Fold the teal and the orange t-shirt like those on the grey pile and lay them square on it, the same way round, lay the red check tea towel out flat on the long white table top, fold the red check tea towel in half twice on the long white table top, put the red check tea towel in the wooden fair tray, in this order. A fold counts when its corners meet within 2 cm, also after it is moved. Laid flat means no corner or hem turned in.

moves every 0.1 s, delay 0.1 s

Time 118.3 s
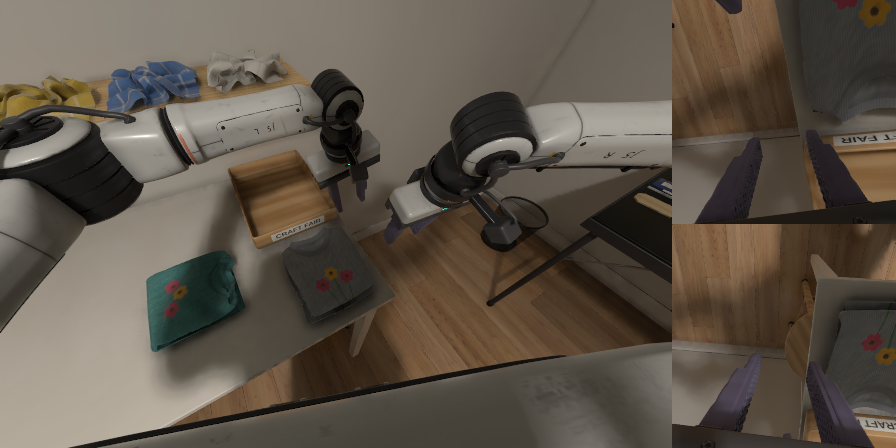C551 R531593317494596527407505463050e611525287 L506598345513597521411521459049e435534293 E491551

B500500555
L501500500 B500500550
B500500545
R501500500 B500500539
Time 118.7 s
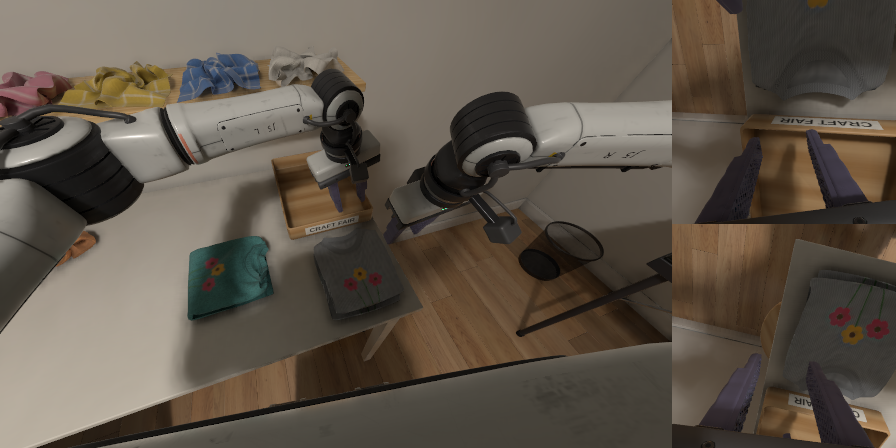C551 R531593317494596527407505463050e611525288 L506598345513597521411521459049e434534293 E491551

B500500533
B500500527
L501500500 B500500520
B500500513
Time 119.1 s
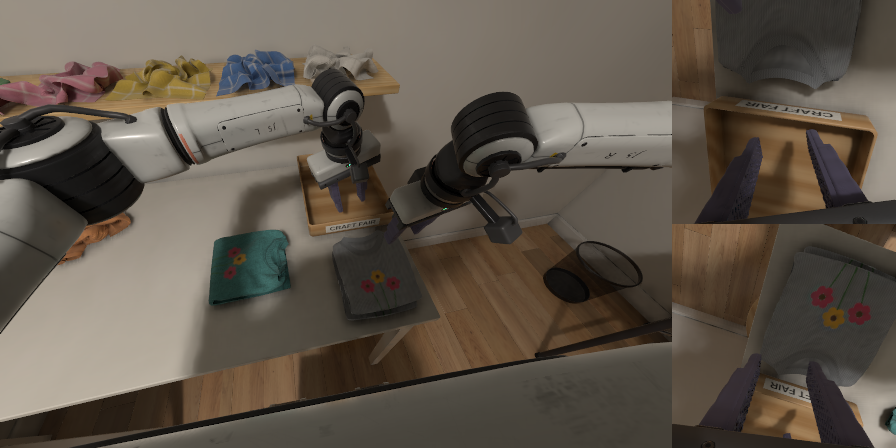C551 R531593317494596528407505463050e610525288 L506598345513597521411521459049e434534292 E491551

R501500500500501500500 B500500506
hold
hold
hold
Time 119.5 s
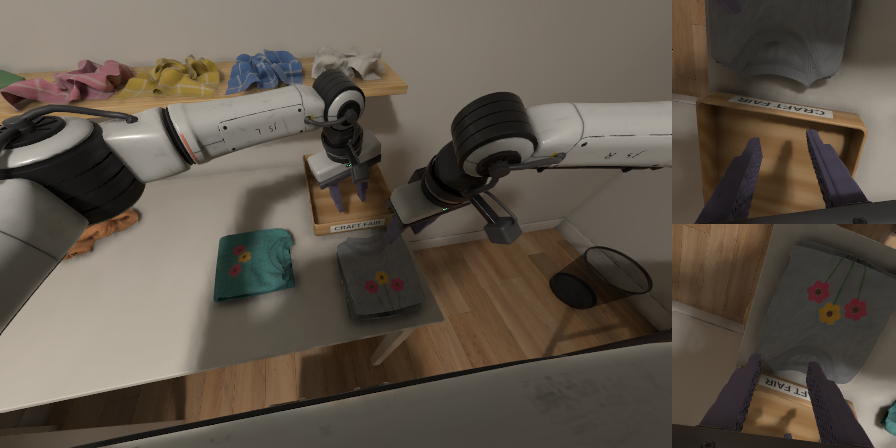C551 R531593317495596528407505464050e609525289 L506598345513597521411521459049e433534291 E491551

hold
R489501496499501500500 L493500497499501501500
R478502492 L485500495499502502500
R470502491498502501500 L479501494498503502500
R467503490498503502503 L477502492497504503500
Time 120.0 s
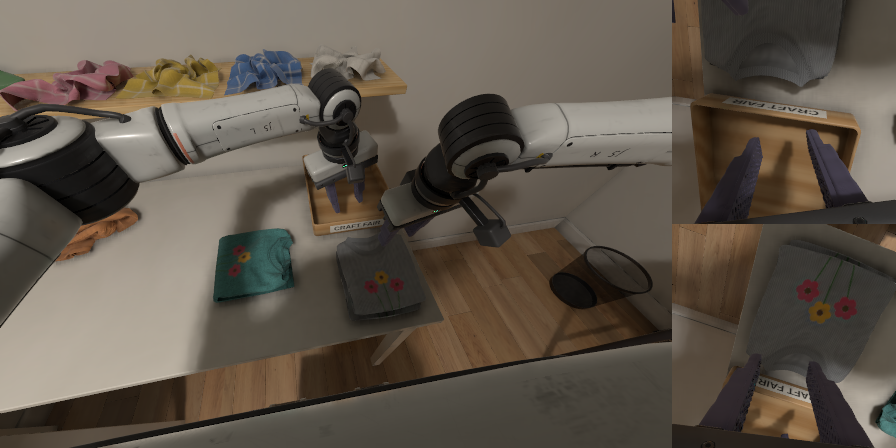C551 R526594315495596527407505464050e605525293 L503598343511597520410519460049e431533291 E491551

R465504488497502502500 L476503492497504503500
R463505488497502501500e463498520 L474504492497504504500
R461507489497503502500e460500518 L472505492497505504500
R460508489497503502500e461503516 L472506492497505504500
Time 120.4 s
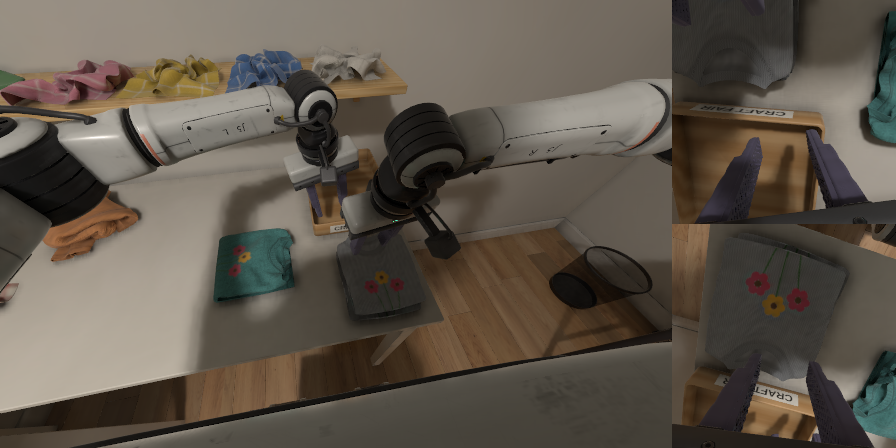C551 R511596310494597523405502468053e590525302 L492600340508598516407513465049e423533290 E491551

R460509490497503502500e459505513 L472507493496505505500
R461509490497504502503e461505510 L473508494496505505500
R463510492496504503500 L474508495496506505500
R464511493496503503500 L474509496496505505500
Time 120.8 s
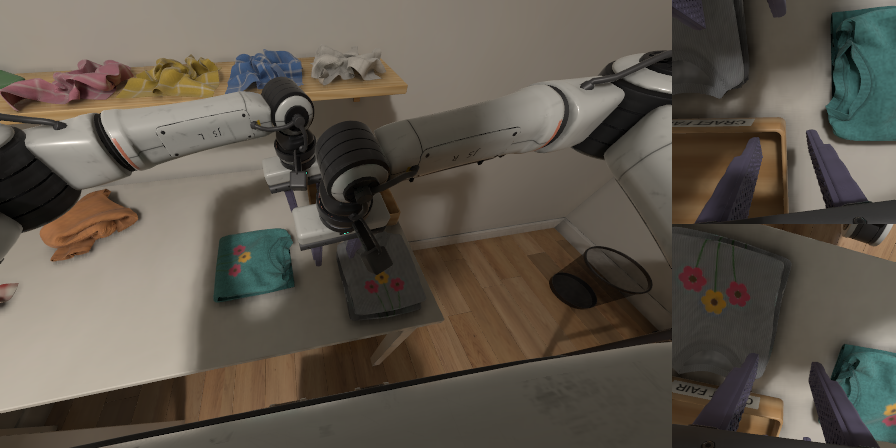C551 R494599306493598519404498473056e572526308 L480602337502599510404505472049e416534288 E491551

R465513495497501502500 L474511498496503505500
R465516496497500502500 L474514498495501505500
R467518498496500502500 L475516500495500504500
R471518500496500502500 L478517502496500504500
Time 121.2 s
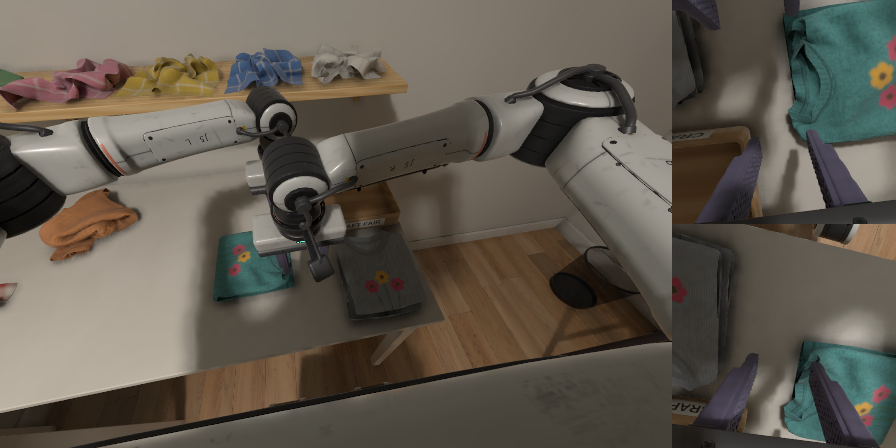C551 R478605304490599513403494476056e558531310 L469607336496600504403497477049e413535287 E491551

R480518500497499501500 L484517501496500504500
R488517500498499501500 L491516501497500504500
R495516500 L497514501
R499514500500500501500 L499512500
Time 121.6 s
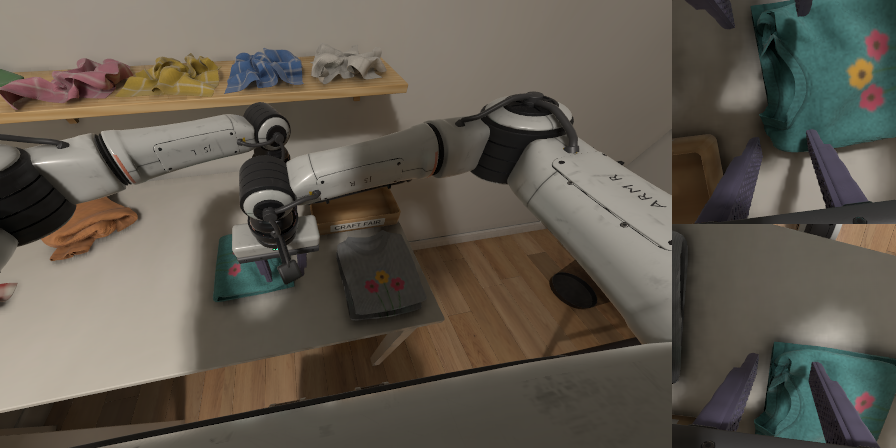C551 R469613303489599508403492476056e550537310 L462614336490599498403490477049e413538287 E491551

R500513500 L500511500500499500500
R501512501 L500511500
R500511500 L501510500
R500510500 L501508500
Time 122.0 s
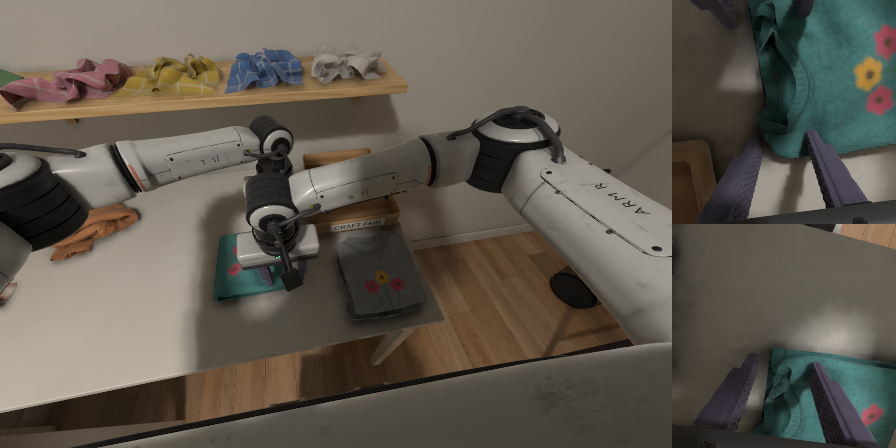C551 R469618303489599508403491476056e550540309 L461619336489599497403489477050e414541288 E491551

R500508500 L500507500
R500506500 L500506500
R500504500 L500504500
hold
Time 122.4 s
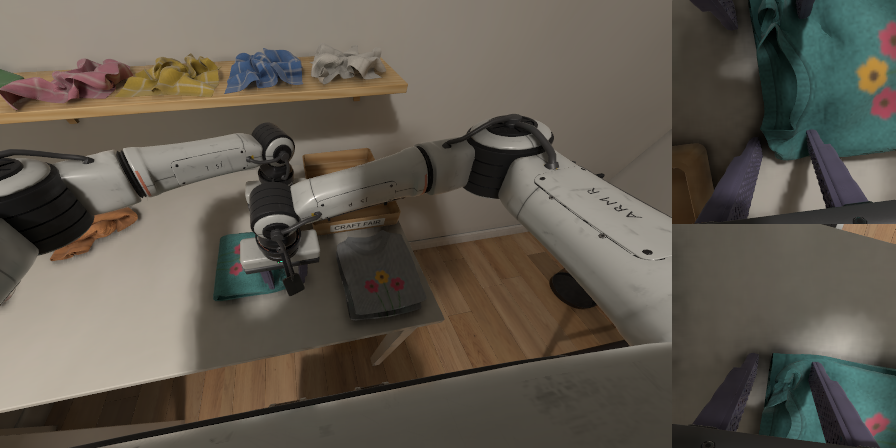C551 R468622304488599508403491476056e549542309 L461622336489599498403489477050e415542288 E491551

hold
hold
L500503500
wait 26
R500502500499500502500 L500503500499500503500
R500502500499500503495 L500503500498500506494
